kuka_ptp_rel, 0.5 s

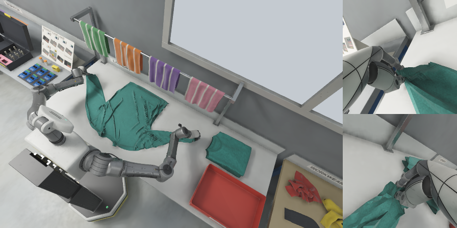R joints 34 59 -46 78 20 -63 83, 723 -577 43, 13 -13 -98, 70 -69 18, 0, tips 19 50 132, 27 62 136, 5 59 135, -11 55 132. L joints 33 62 -45 71 23 -52 78, 714 646 38, 14 13 -98, -72 -67 -19, 0, tips 20 -56 129, 29 -66 136, 6 -51 131, -11 -54 131. Torso joints 731. Base. Camera -33 -627 1461, 50 20 -84, 52 -85 11

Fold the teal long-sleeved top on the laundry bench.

R: PTP_REL {A1 -0.77, A2 1.22, A3 -0.05, A4 -2.91, A5 -0.35, A6 0.82, A7 2.91}
L: PTP_REL {A1 -3.55, A2 2.12, A3 2.17, A4 1.79, A5 -1.85, A6 -3.26, A7 4.71}
L: SET_index({index_x -0.5, index_y 1.0, index_z -0.5})
L: SET_middle({middle_x -0.6, middle_y 1.0, middle_z 0.3})
